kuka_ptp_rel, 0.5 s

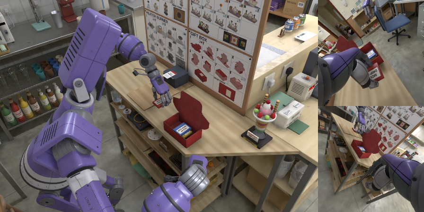R joints 60 59 -16 107 98 -79 -38, 472 -236 986, 7 15 -99, 38 91 17, 25, tips 15 27 124, 24 67 126, 7 67 126, -10 40 66. L joints 2 114 10 125 122 -31 -36, 407 232 964, -1 1 -100, -50 87 1, 51, tips 14 -11 124, 21 -76 126, 4 -77 125, -13 -78 121. Torso joints 413. Base. Camera 318 -754 1800, 6 75 -66, 99 -13 -6

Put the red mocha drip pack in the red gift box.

L: PTP_REL {A1 -19.96, A2 24.24, A3 15.73, A4 -7.38, A5 2.80, A6 15.60, A7 14.65}
L: GRIP(36.0)
